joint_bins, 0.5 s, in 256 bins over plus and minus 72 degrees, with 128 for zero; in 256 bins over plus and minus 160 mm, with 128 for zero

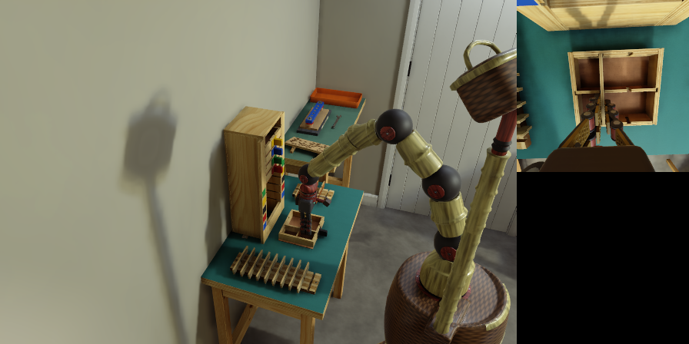R joints -2 22 17 101 0 39 -15, 585 25 42, 0 0 -100, 29 -96 0, 5. Torso joints 70. Base. Camera -131 1192 1268, 53 -64 -56, -78 -62 -3

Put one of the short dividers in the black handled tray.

128 129 129 127 128 126 128 0 128 128 128 128
